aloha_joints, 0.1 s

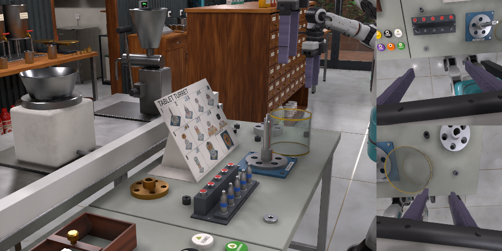R joints 118 73 -93 117 -72 107 -118, 355 -335 250, 0 0 -100, -26 -97 0, 54. L joints -20 139 55 91 139 -107 42, 358 252 441, 1 0 -100, 0 -100 0, 128. Torso joints 341. Base. Camera 164 1464 614, 35 -89 -29, -93 -36 -2
[-0.341, 2.434, 0.967, 1.588, 2.429, -1.875, 0.733, 1.00, 2.056, 1.267, -1.631, 2.047, -1.250, 1.862, -2.058, 0.42, 0.341, 0.000, 0.000, 0.000]

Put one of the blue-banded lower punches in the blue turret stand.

[-0.345, 2.438, 0.967, 1.584, 2.429, -1.875, 0.732, 1.00, 2.054, 1.266, -1.632, 2.042, -1.251, 1.860, -2.061, 0.42, 0.341, 0.038, -0.001, -0.034]
